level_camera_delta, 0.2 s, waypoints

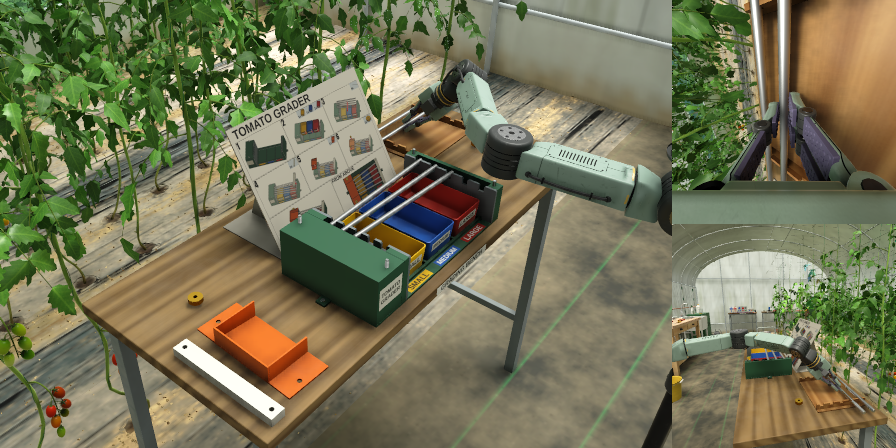R 211 924 1744, -52 74 42, 57 67 -48, 11. Base. Camera 957, 0 59 81, 100 0 0

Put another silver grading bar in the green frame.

R501459499500500500489 B500500500
